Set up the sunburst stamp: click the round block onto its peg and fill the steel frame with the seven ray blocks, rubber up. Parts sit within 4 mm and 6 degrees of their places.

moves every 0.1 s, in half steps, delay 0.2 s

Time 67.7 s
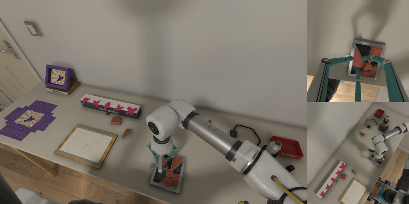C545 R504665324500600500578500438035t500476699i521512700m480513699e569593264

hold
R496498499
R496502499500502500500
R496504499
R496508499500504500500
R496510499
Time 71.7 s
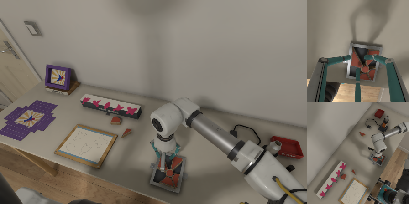C545 R510664329499600500575500434048t500469699i526515700m474515700e569595263

R594488574501516498500e500504511
R594490574501516498500
R594494574501516498500
R594496574501516498500
R594498574501516498500
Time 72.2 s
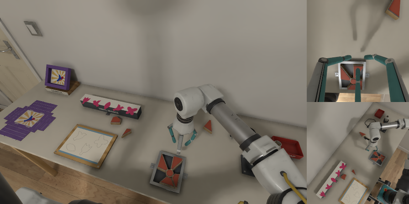C545 R531661346499600499566500425048t500469699i526515700m474515700e569594265

R594498574503516499500
R594500574503516499500e492500542
R592502574503516499500e490500550
R592506574501516498500e487500557
R590510573501516498500e487504561
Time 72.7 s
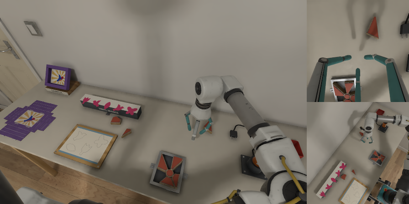C545 R549661360499600500558500419048t500469699i526515700m474515700e567593274

R586512567501514496500
R568518552501510496500
R547522535501508496500
R523520519
R508512507503502499500
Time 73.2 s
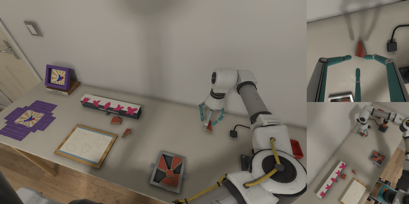C545 R567665375500600499549500413048t500469699i526515700m474515700e564593285

hold
hold
hold
hold
hold
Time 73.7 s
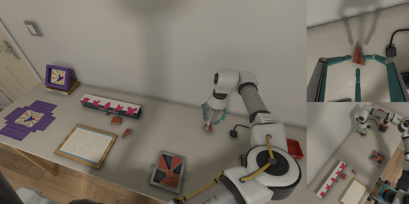C545 R569667376500600500549500413048t500469699i526515700m474515700e564594286

R498500499
R498504499
R496512499
R496520499
R496526499
R497526497
R497520497
